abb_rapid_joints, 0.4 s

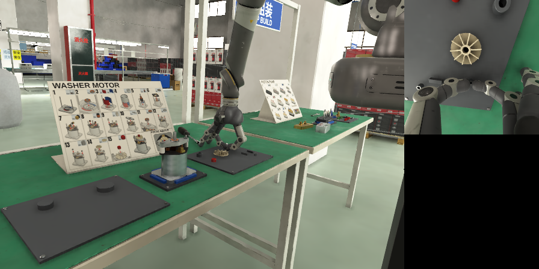R joints 29 59 -11 97 13 30 -49, 496 -334 11, 0 0 -100, 98 -21 0, 2, tips 0 -15 158, 30 109 169, 0 11 160, -30 111 168. Torso joints 879. Base. Camera 184 688 328, 37 -90 -24, -92 -39 5
MoveAbsJ [29.1,59.0,-10.6,97.2,13.4,30.1,-49.0], vmax, fine, tool0;
g_MoveTo 2.3;
Set_thumb [0.0,-15.1,158.4];
Set_index [30.3,109.3,168.5];
Set_middle [0.0,10.6,160.4];
Set_ring [-30.3,111.0,168.2];
Set_torso [879.3];
Set_base [0.0,0.0,0.0];

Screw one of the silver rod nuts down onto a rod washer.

MoveAbsJ [28.7,55.4,-10.9,99.1,11.6,31.9,-50.2], vmax, fine, tool0;
g_MoveTo 0.0;
Set_thumb [0.0,-8.6,154.5];
Set_index [30.3,98.2,175.4];
Set_middle [0.0,0.7,155.3];
Set_ring [-30.3,101.3,173.0];
